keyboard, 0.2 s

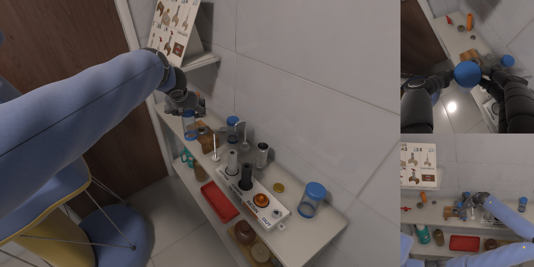R -93 446 657, 1 80 60, 100 0 -2, 50, tips 0 -37 176, 15 36 178, -15 36 178. Base. Camera 716, -6 65 76, 100 9 0

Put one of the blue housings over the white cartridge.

> d34 r16 s34 i1 e4 x15
